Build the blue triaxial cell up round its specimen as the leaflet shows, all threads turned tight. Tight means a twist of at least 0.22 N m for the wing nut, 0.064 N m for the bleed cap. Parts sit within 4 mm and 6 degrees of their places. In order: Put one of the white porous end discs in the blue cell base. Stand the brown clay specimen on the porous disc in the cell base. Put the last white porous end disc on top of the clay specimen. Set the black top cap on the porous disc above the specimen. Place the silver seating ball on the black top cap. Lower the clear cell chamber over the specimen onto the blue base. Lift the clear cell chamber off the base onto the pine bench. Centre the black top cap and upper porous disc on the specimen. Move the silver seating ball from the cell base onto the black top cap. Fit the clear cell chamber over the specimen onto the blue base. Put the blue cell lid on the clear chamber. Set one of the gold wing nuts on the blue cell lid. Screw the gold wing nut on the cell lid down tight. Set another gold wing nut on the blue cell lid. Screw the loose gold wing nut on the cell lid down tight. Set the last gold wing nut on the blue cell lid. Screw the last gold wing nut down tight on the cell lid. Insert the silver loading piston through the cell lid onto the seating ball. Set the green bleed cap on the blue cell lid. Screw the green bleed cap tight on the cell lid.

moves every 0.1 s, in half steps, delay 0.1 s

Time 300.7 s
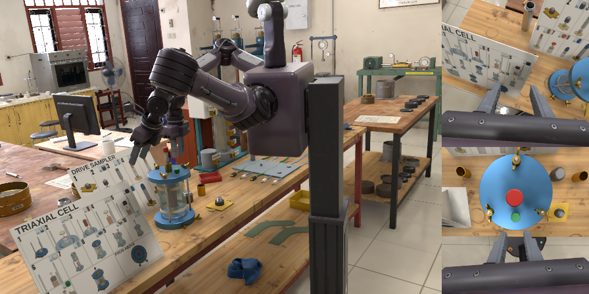C516 R453613622494600504550500586029e506520671 L424599563454587519539500592050e473522479

R571446445510472519500e529456493
R566448450509470521507e528458490
R541448468507470520500
R508448493506470522500
R469448524505470521500
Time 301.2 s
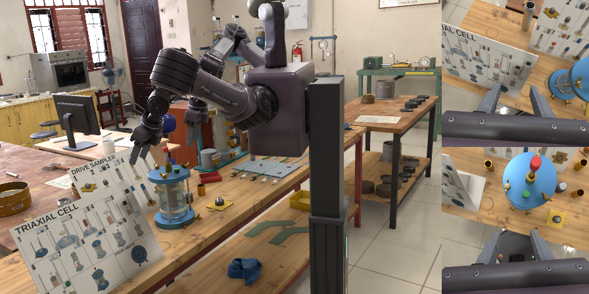C516 R465598611472596507524500597050e515510670 L424599563454587519539500592050e473522479

R436446547504470523500
R423446558501472523500
R424448556501472523500e540506543
R438456546501478519500
R457468533501484514500
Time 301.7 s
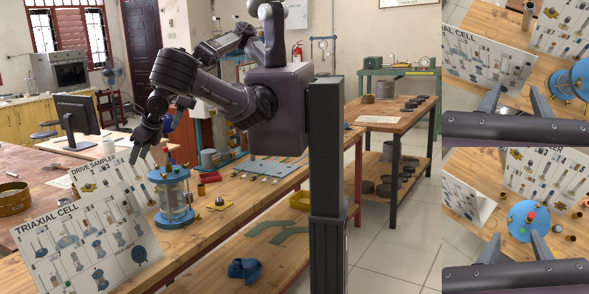C516 R446584625453588499499500600050e526510681 L424599563454587519539500592050e473522479

R480482516501490507500
hold
hold
hold
hold
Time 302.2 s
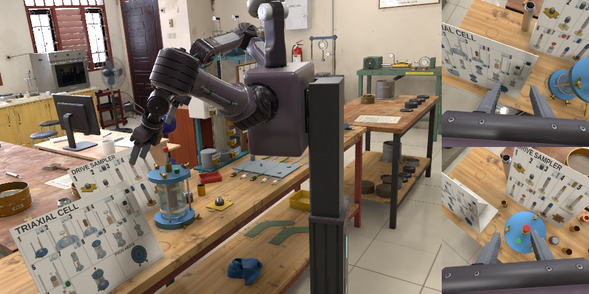C516 R443582627450587497494500600050e527511683 L424599563454587519539500592050e473522479

hold
hold
R502498501
hold
hold
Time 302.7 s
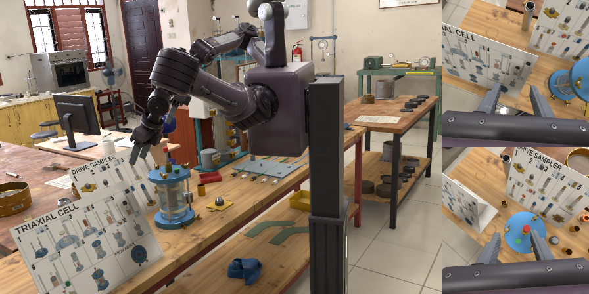C516 R443582627450587497494500600050e527511683 L424599563454587519539500592050e473522479

done
